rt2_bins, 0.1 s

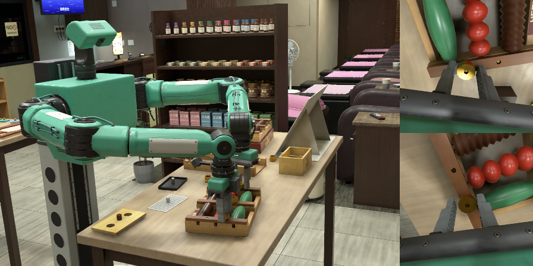R 747 -145 62, 0 0 -100, -16 99 0, 34. L 660 93 62, 0 0 -100, -100 0 0, 34. Base. Camera 1423 -1167 608, -57 78 -24, 81 58 -5

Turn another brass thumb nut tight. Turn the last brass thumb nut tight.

0 128 128 128 128 128 90 255 128 128 128 128 128 90 255 128 128 128
